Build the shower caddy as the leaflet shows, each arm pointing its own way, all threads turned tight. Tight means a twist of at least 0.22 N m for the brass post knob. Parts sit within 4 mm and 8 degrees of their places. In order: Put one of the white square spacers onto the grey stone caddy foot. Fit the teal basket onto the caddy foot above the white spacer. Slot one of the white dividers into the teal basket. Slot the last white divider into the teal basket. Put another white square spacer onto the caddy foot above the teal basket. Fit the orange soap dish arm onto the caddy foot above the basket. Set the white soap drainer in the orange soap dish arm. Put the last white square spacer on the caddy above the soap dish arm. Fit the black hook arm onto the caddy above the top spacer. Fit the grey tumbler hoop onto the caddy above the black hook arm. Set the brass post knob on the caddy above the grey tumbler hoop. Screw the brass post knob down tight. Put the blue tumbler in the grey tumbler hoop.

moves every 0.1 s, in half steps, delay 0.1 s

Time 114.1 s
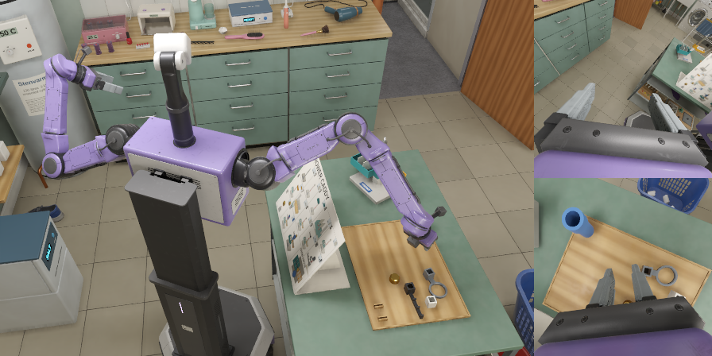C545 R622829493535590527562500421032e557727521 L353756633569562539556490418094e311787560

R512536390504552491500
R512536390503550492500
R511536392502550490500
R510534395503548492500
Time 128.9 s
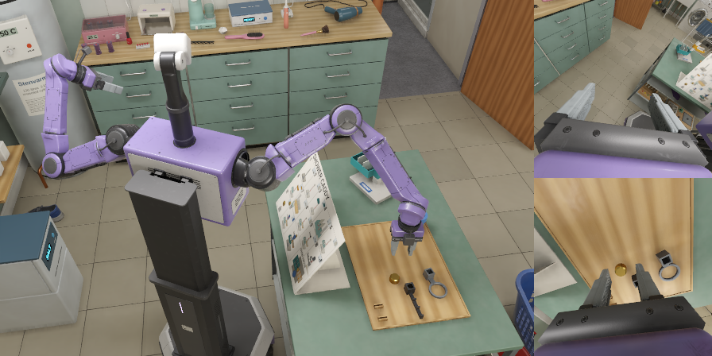C545 R605835487499600493600501501044e555728531 L353756633569562539556490418094e311788560

R527536406485476497500
R522526430487482498500
R513516459492488497500
hold
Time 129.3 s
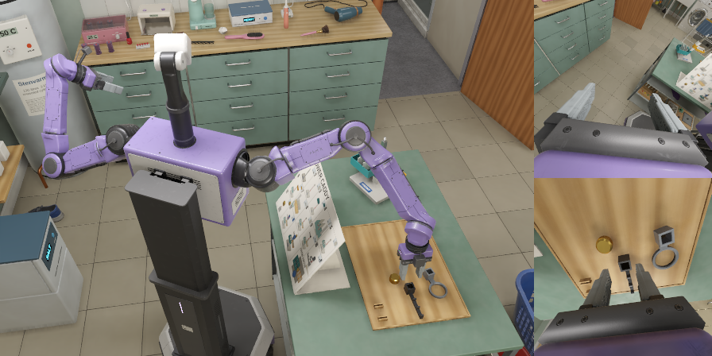C545 R609841471502599484599501515044e559735524 L353756633569562539556490418094e311788560

R503502496
hold
hold
hold
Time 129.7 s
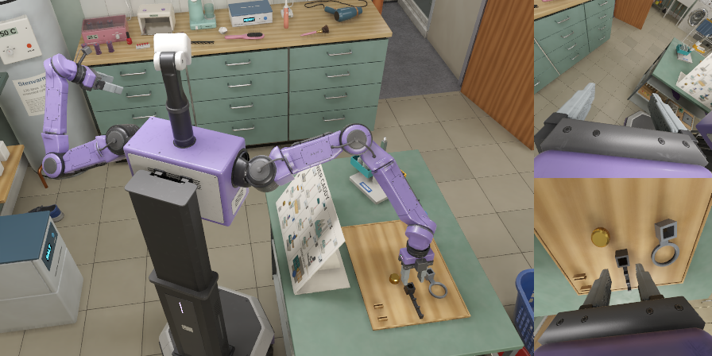C545 R609841470503598483598500517044e559735524 L353756633568562539556490418094e311788560

hold
R500520500e505516502
R501542502
R502562499
R503568501
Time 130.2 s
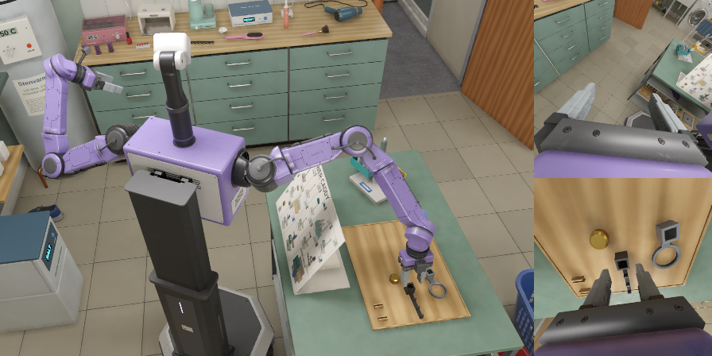C545 R610846470503598483599500517044e561739524 L353756633569562539556490418094e311787560

R502558499
R500542500
R498524501
hold
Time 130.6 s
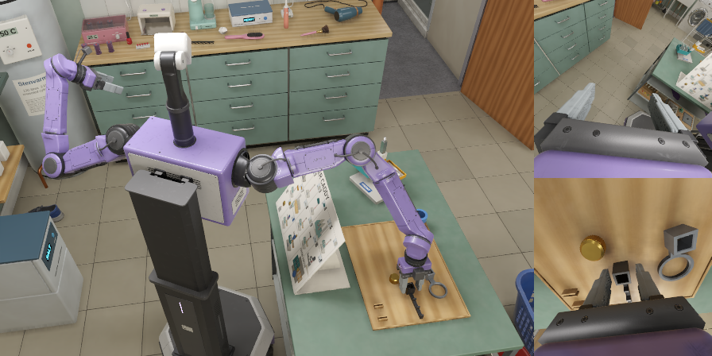C545 R610855470503598483599500517044e562744521 L353756633568562539556490418094e311787560

hold
hold
hold
R500500500500498500460
R500500500500498500460
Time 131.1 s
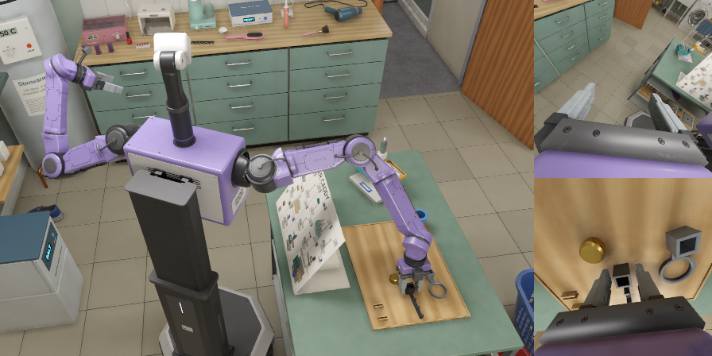C545 R610855470503598483598500517033e562744521 L353756633568562539556490418094e311787560

R500498500500500500467
hold
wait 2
R501486502500498500500
R501460506500494500500
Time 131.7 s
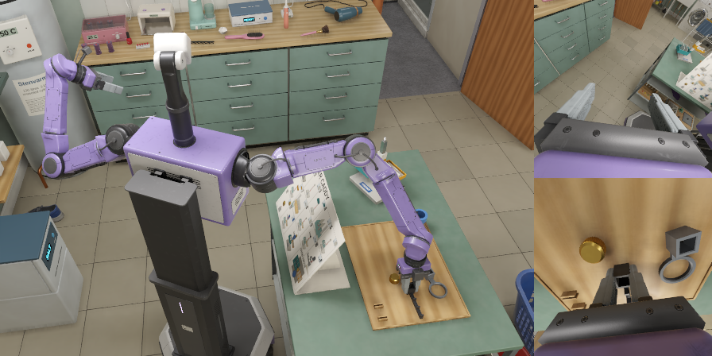C545 R610855470503598483598500517025e562744521 L353756633568562539556490418094e311787560

R500438518500486500500
R501428536500472500500
R503432548500460500500
R504442559500454500500
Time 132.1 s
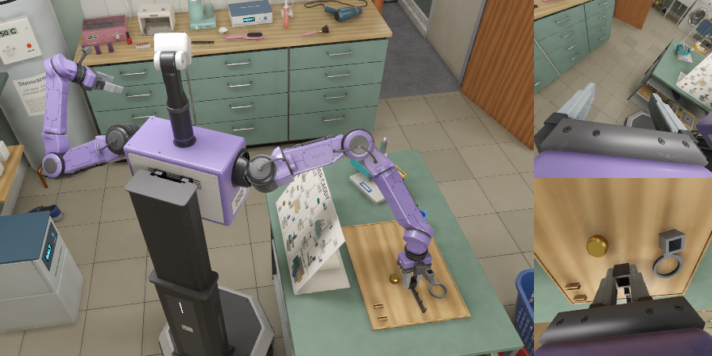C545 R610846474505599484596500527025e559735526 L353756633568562539556490418094e311787560

R505452561500450500500
R506458562500450500500
R506462562498450501500
R506462562498450501500
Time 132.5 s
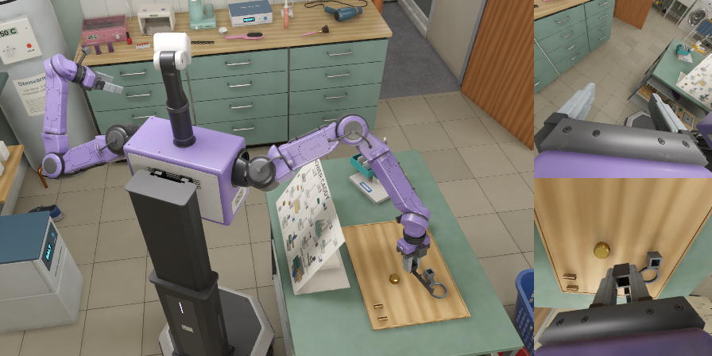C545 R611837484510598485585499553025e555727530 L353756633568562539556490418094e311787560

R504462563501450502500e472464524
R504462563501450502500
R504462563500450500500
R504462563500450500500
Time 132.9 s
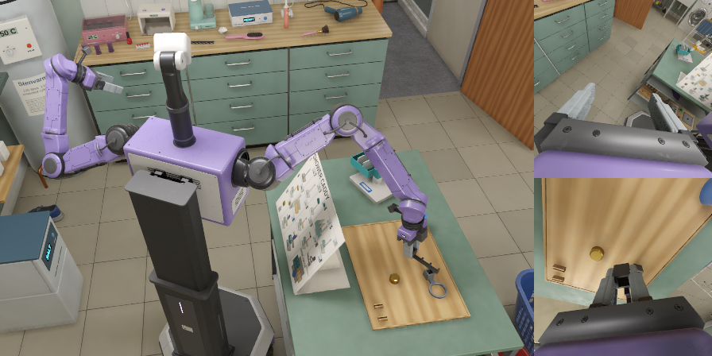C545 R612831494513598488567500574025e550721534 L353756633568562539556490418094e311788560

R504462563500450500500
R505462565500450500500
R503462566500450500500
R503462566500450500500
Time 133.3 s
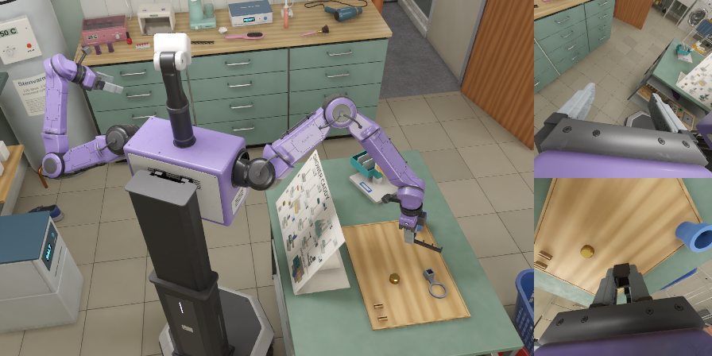C545 R612825505516598492543500590025e546715535 L353756633568562539556490418094e311788560

R502460564501450502500
R502462564501450502500
R504462563501448502500
R504462563500450500500
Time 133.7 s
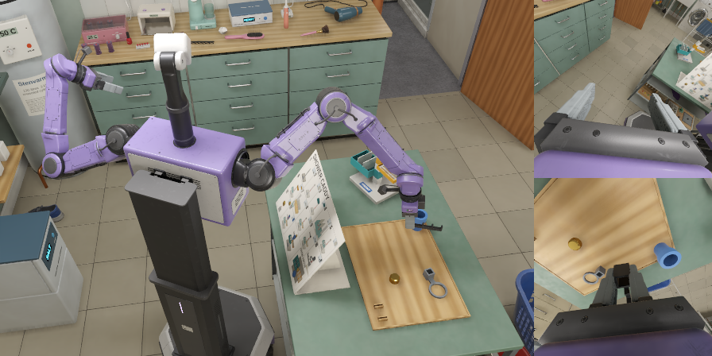C545 R613819515517599497516500599025e542710535 L353756633568562539556490418094e311788560

R504462563500450500500
R502462564500450500500
R503462566500450500500
R502460564500450500500e484484499
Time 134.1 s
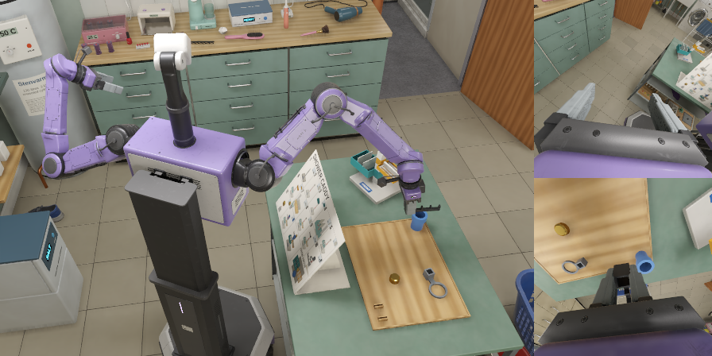C545 R613813526517599502487500599025e538706535 L353756633568562539556490418094e311788560

R502462564502450499500e484484499
R501462563500450500500
R501468554502458499500
R502480533500474500500
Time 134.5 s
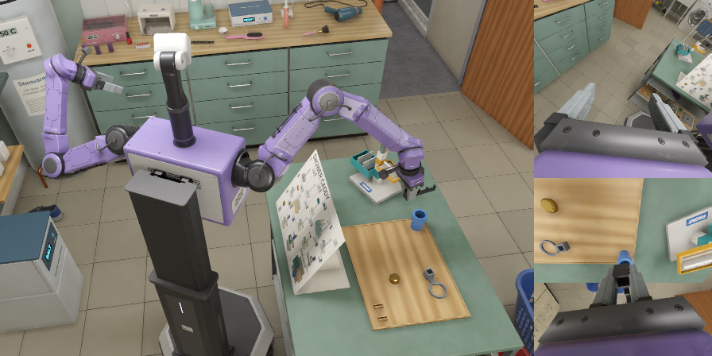C545 R614806536516599507459500591025e536704535 L353756633568562539556490418094e311787560

hold
R500498504500496500500
R500500500
hold
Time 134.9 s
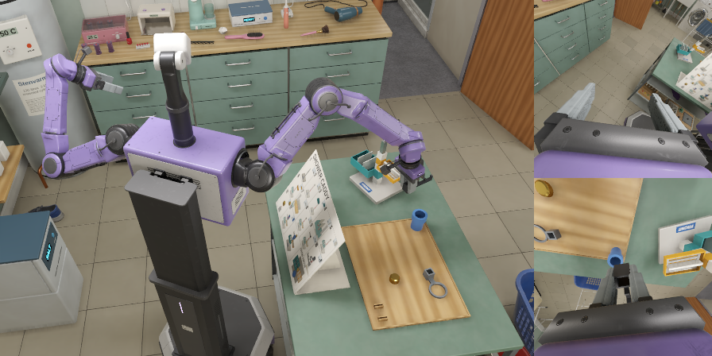C545 R614805539515598508452500588025e536704535 L353756633568562539556490418094e311787560

hold
R501488520500484500500
R501476540500468500500
R501464558500454500500
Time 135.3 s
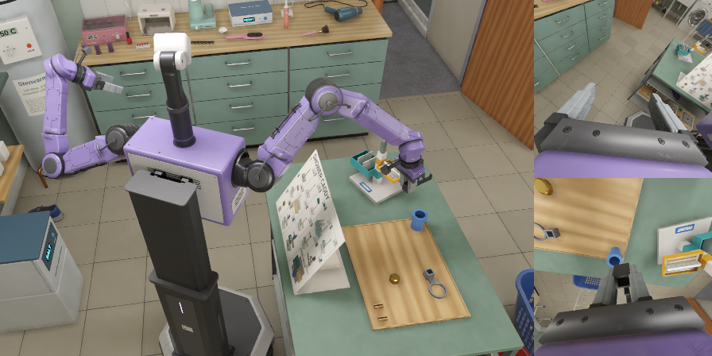C545 R614803542515598509446500584025e535703534 L353756633568562539556490418094e311787560

R501462563500452500500
R501460565500450500500
R500464564500450500500
R498466564500450500500
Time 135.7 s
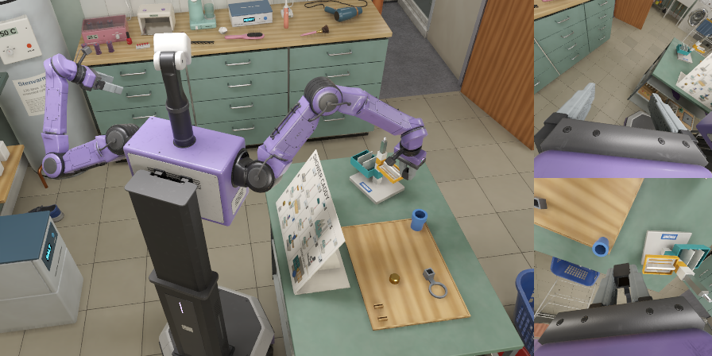C545 R614797552512599513425501566025e535703533 L353756633568562539556490418094e311787560

R497468563501450502500
R492472563501450502500
R490474562500450500500
R487478561502450499500
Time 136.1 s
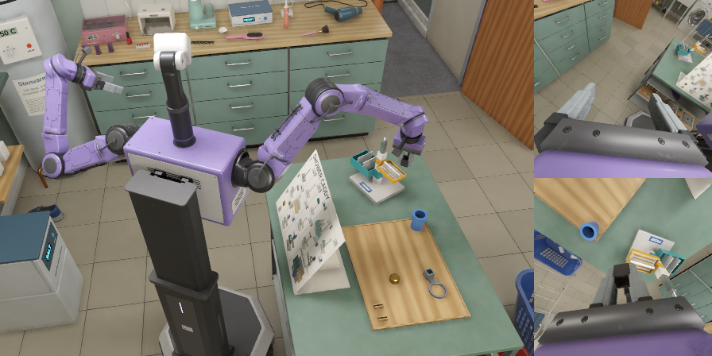C545 R613792562507599515409500542025e536703533 L353756633568562539556490418094e311787560

R485480562502450499500
R481484562502450499500
R478488561500450500500e504510512
R475492560500450500500e503510514
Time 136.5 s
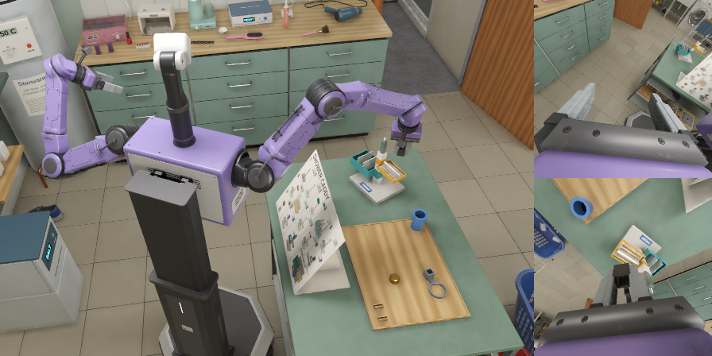C545 R610789573503598517401500515025e537704533 L353756633568562539556490418094e311788560

R473494560500450500500
R470498559500448500500
R468500560501450502500
R467500558501450502500
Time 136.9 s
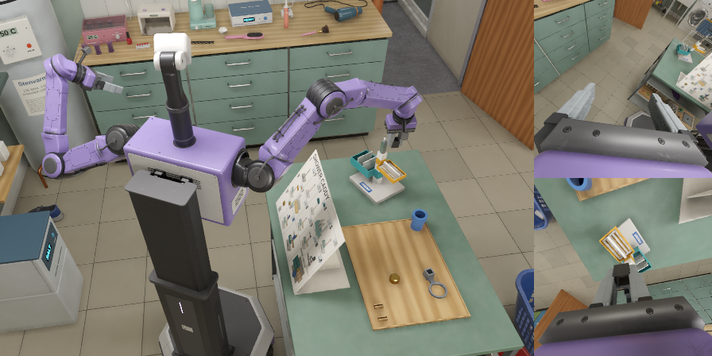C545 R606789582498599517401500486025e538706535 L353756633568562539556490418094e311788560

R467500558501450502500
R469500557502452499500
R472500553502454499500
R477502542500464500500
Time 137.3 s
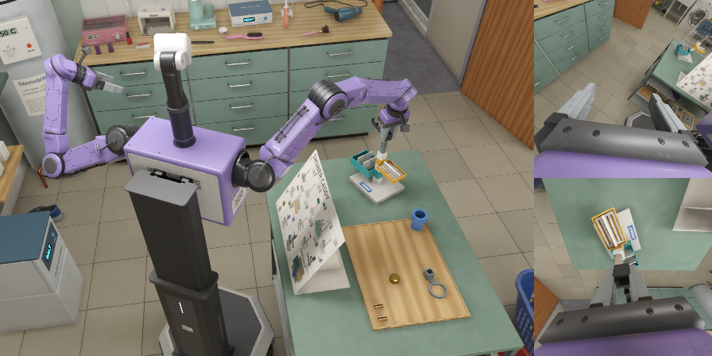C545 R601789592493598516409500459025e539708538 L353756633568562539556490418094e311788560

R482500530500472500500
R489500517
hold
R499500503
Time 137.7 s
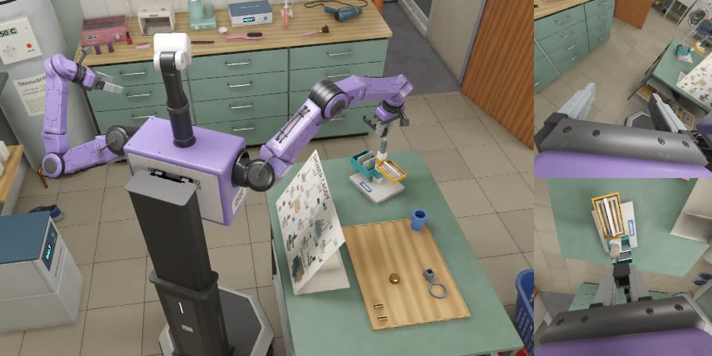C545 R598789596491598515415500448025e539710539 L353756633568562539556490418094e311788560

hold
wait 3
R516506501
R528514501
R528528501
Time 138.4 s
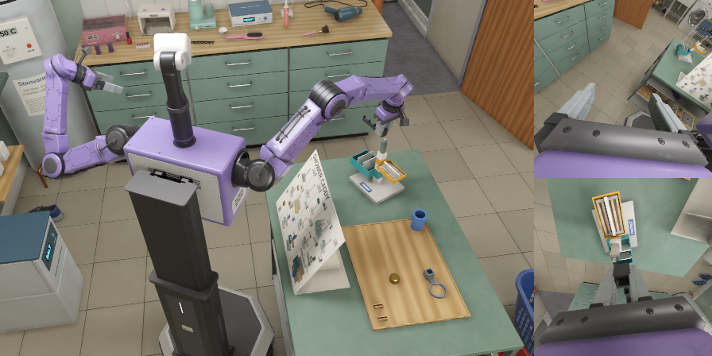C545 R599789596491598515415500448025e541712540 L353756633569562539556490418094e311788560

R519538501
R509542500
R503540501
R500544500
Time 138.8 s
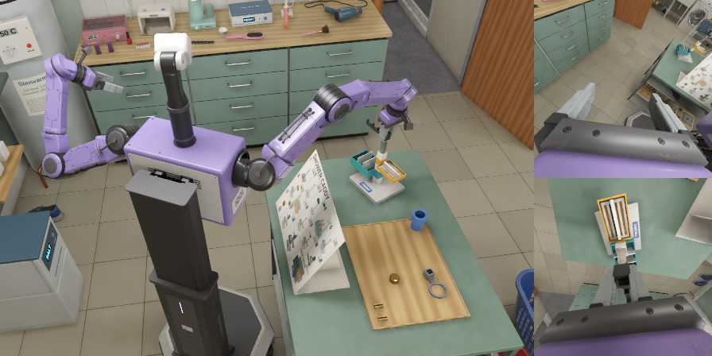C545 R603795596491598515414500448025e543715541 L353756633568562539556490418094e311788560

R497550499
R500560500
R502566499
R502560499e508522516
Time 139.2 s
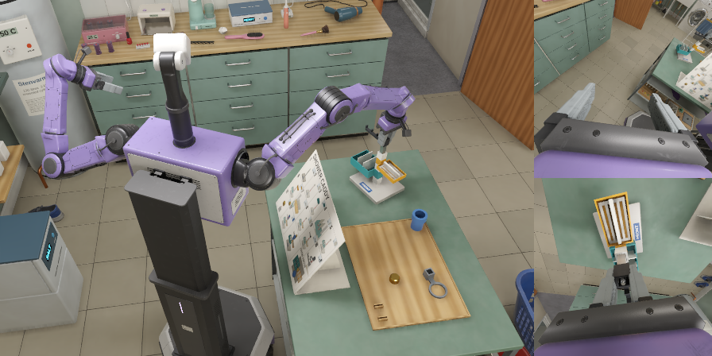C545 R602804596491598515415500448025e545719543 L353756633568562539556490418094e311788560

R500544500
R500524500
R500512500
hold
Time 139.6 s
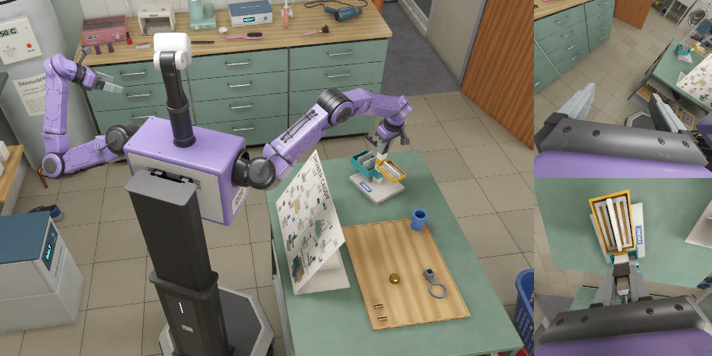C545 R602811596491598515415500448025e545721544 L353756633568562539556490418094e311787560

hold
hold
hold
R500500500500500500519
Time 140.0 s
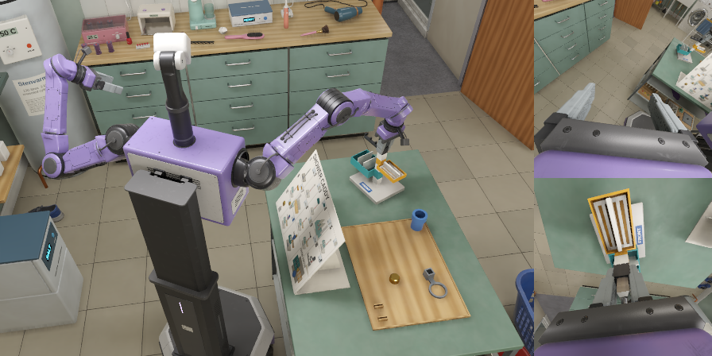C545 R602811596491598515414500448025e545721544 L353756633568562539556490418094e311787560

hold
hold
R500500500
hold
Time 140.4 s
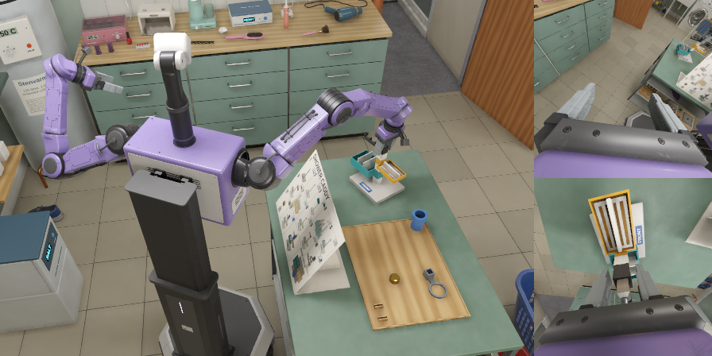C545 R602811596491598515414500448044e545721544 L353756633568562539556490418094e311787560

hold
R501486497
R503458494
R509426486
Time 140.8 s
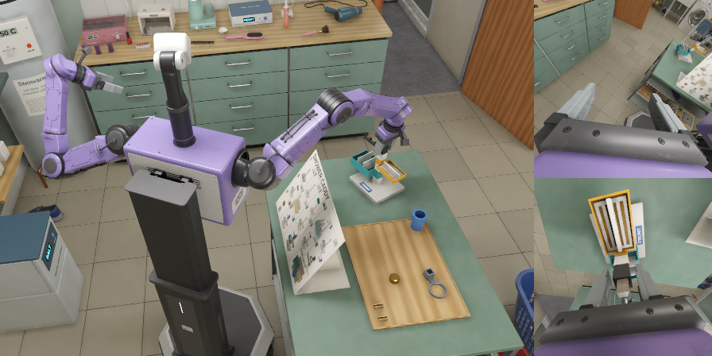C545 R603810596491598515414500448044e545720544 L353756633568562539556490418094e311787560

R511398478
R516402458
R522428425500502500500
R528472395498506501500
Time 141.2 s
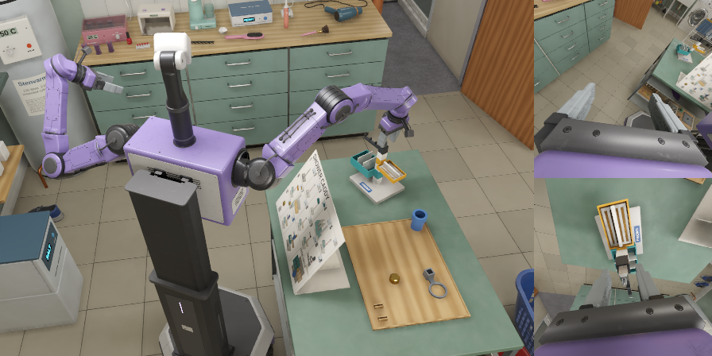C545 R604795592491598515414501448044e544713538 L353756633569562539556490418094e311787560

R531512375498506501500
R531542370498508501500
R531558370500506500500e516500444
R528564372500508500500
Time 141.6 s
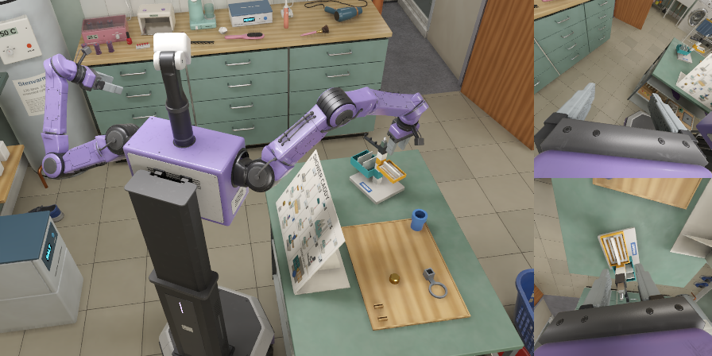C545 R609797572492598515413500451044e546711527 L353756633569562539556490418094e311787560

R528566372500508500500
R528564372
R528566372498508501500
R528566370498508501500
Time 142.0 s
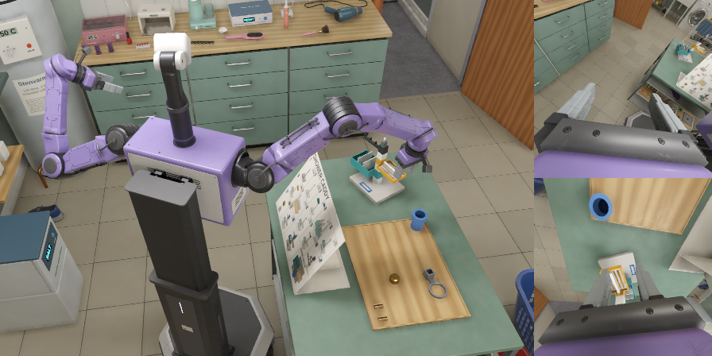C545 R614807551492598516411500455044e549713518 L353756633569562539556490418094e311788560

R528566372498508501500e523532463
R528566372499508498500e524536469
R528566372499506498500e525540480
R529564371499508498500e527548470
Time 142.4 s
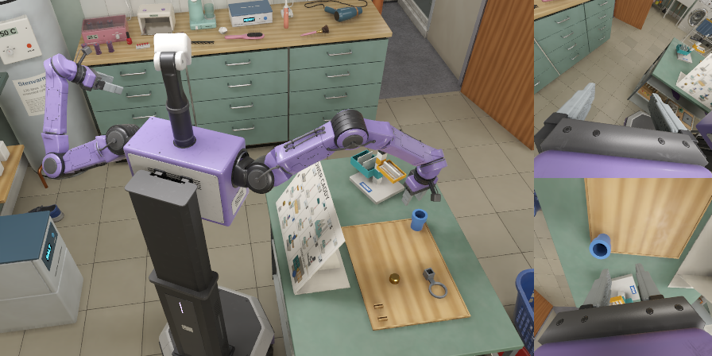C545 R619818530492598516409500459044e554719511 L353756633568562539556490418094e311788560

R529566371e529556464
R529566371499508498500e528562463
R529566371499508498500e527570456
R528564374499508498500e525578453
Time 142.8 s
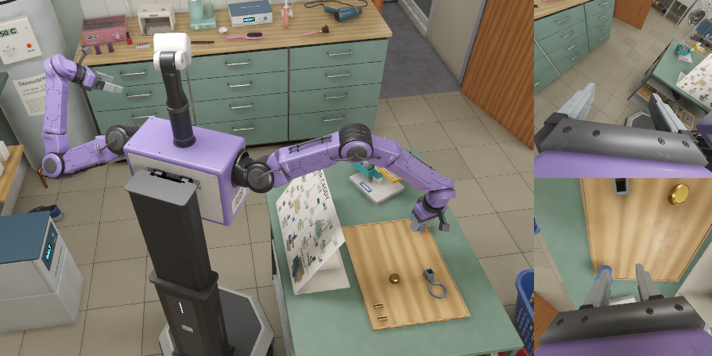C545 R623829509493598516407500463044e558729505 L353756633569562539556490418094e311787560

R527560380500506500500
R522552396500506500500
R517542416
R512528446499504498500
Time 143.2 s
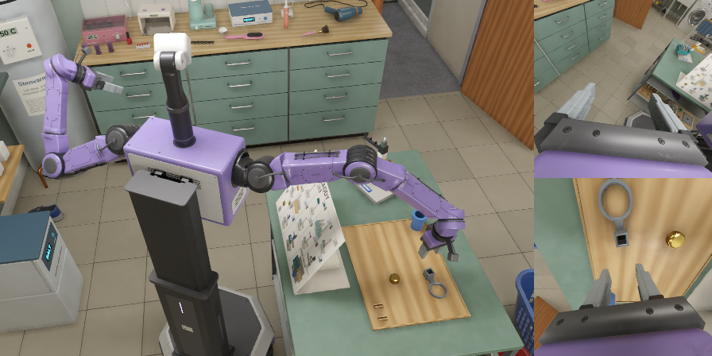C545 R628838490494598517406500466044e561743497 L353756633569562539556490418094e311788560

R507514471
hold
hold
hold
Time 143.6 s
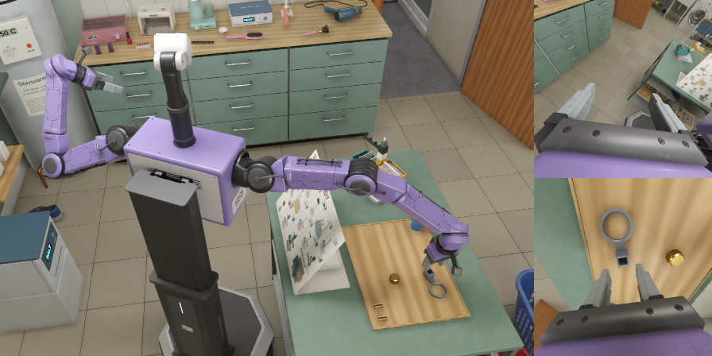C545 R629841485494598517406500467044e561746495 L353756633568562539556490418094e311788560

hold
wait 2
R498500501
hold
hold
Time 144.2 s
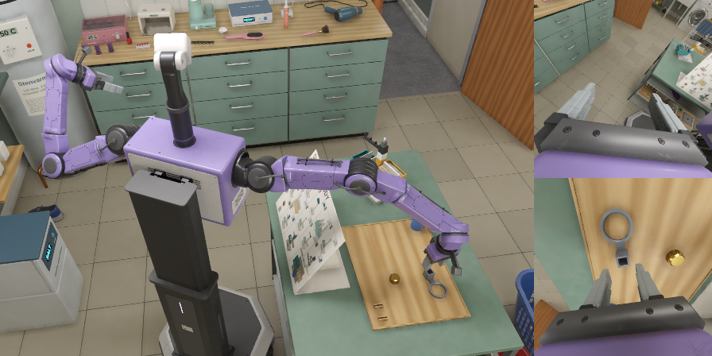C545 R629841485495598517405500467044e561746495 L353756633568562539556490418094e311788560

hold
R500522500
R500542500
R498564501
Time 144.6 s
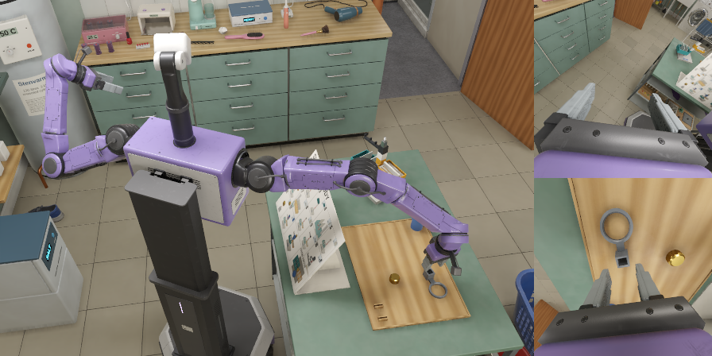C545 R629844485495598517405500467044e561748494 L353756633568562539556490418094e311788560

R500568500
R497558499500502500500
R499542498
R500524500
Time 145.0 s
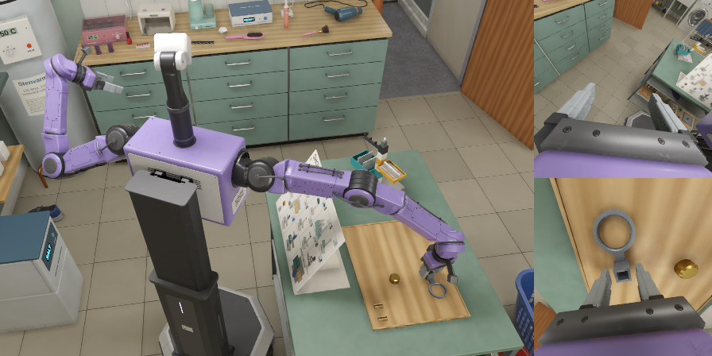C545 R628854485494598517405500468044e561756491 L353756633568562539556490418094e311788560

hold
hold
hold
hold
R500500500500500500460
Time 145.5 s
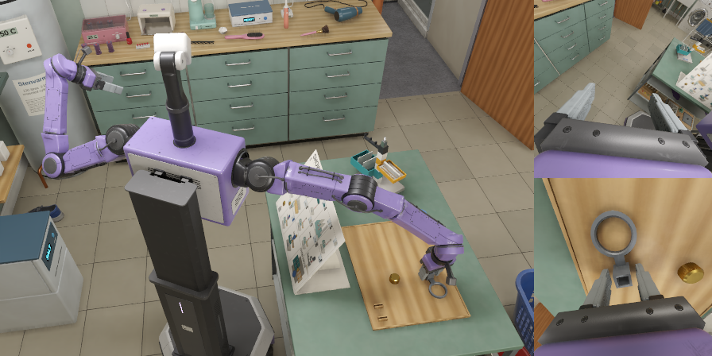C545 R629855485495598517405500468044e561758490 L353756633568562539556490418094e311788560

R500500500500500500460
R500500500500500500460
R500500500500500500490
R500500500500500500490
R500500500500500500490
R498496501
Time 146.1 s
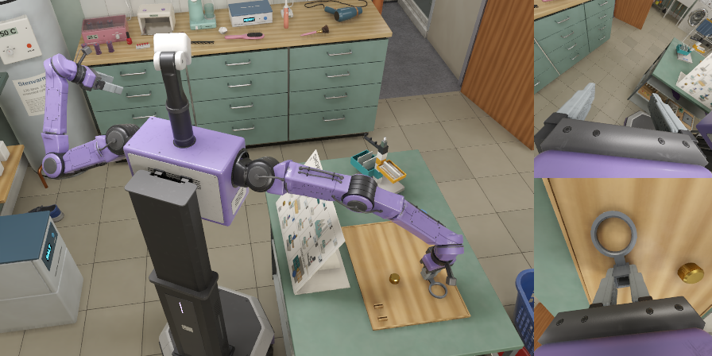C545 R629855485495598517405500468025e561758490 L353756633568562539556490418094e311788560

R497474508500502500500
R495450521500506500500
R491426548500516500500
R484416572500528500500
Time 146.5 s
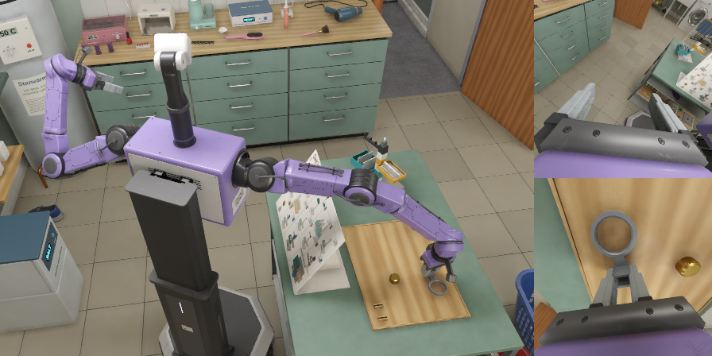C545 R628849488495598517404500471025e562749495 L353756633568562539556490418094e311788560

R476414596500538500500
R471420608499542503500
R471426617501544502500
R471430621501546502500
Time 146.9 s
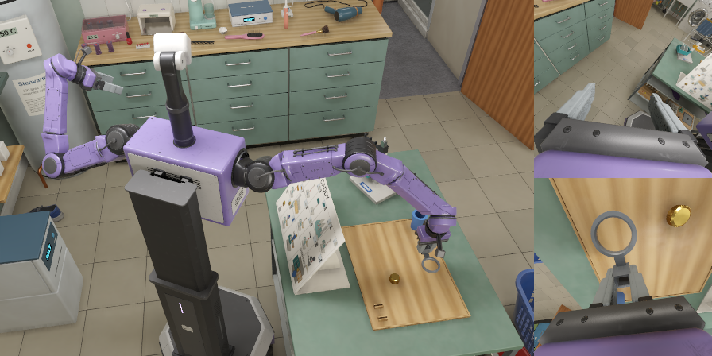C545 R624836504499599517400500493025e559731506 L353756633568562539556490418094e311788560

R472430623501546502500
R472430623501546502500
R471430624501546502500
R471432624501546502500
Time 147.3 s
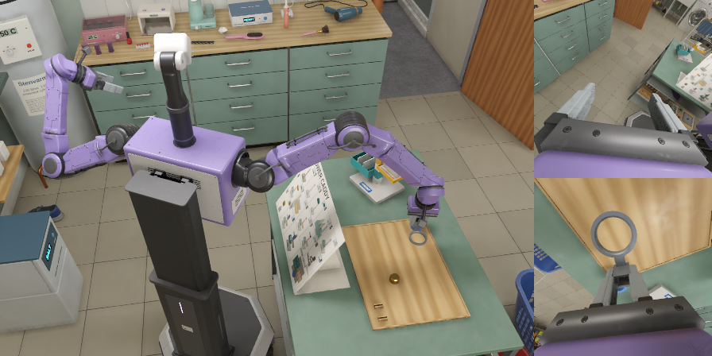C545 R620824524504598517402500519025e552718519 L353756633568562539556490418094e311788560

R471432624500546500500
R471432621500546500500
R471430621500546500500e436464588
R471430621501546502500e435474586
